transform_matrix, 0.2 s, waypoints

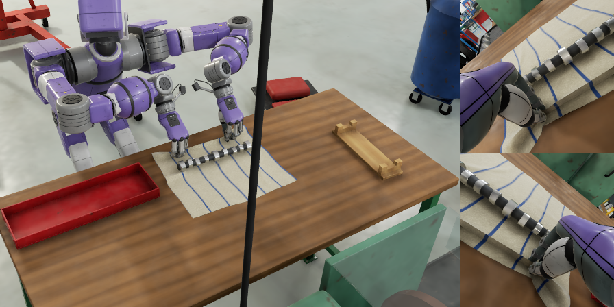R 465 80 896, 0 0 -100, 100 -3 0, 0, tips 15 40 125, 22 52 126, 5 52 126, -12 48 122. L 472 259 895, 1 0 -100, -100 3 -1, 0, tips 14 -38 125, 20 -51 126, 4 -50 125, -12 -47 122. Base. Camera 1791 -622 2065, -65 44 -62, 54 84 4
right matrix: 0.027 1.000 0.004 0.465 1.000 -0.027 0.000 0.080 0.000 0.004 -1.000 0.896; gripper: 0.000; thumb: 0.015 0.040 0.125; index: 0.022 0.052 0.126; middle: 0.005 0.052 0.126; ring: -0.012 0.048 0.122
left matrix: -0.025 -1.000 0.007 0.472 -1.000 0.025 -0.003 0.259 0.003 -0.007 -1.000 0.895; gripper: 0.000; thumb: 0.014 -0.038 0.125; index: 0.020 -0.051 0.126; middle: 0.004 -0.050 0.125; ring: -0.012 -0.047 0.122
base: 0.000 0.000 0.000

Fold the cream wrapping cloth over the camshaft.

right matrix: 0.027 1.000 0.001 0.469 1.000 -0.027 -0.002 0.077 -0.002 0.001 -1.000 0.909; thumb: 0.016 0.059 0.118; index: 0.020 0.042 0.122; middle: 0.005 0.046 0.123; ring: -0.012 0.047 0.122
left matrix: -0.025 -1.000 -0.004 0.476 -1.000 0.025 0.002 0.262 -0.002 0.004 -1.000 0.908; thumb: 0.017 -0.057 0.118; index: 0.020 -0.038 0.121; middle: 0.005 -0.045 0.123
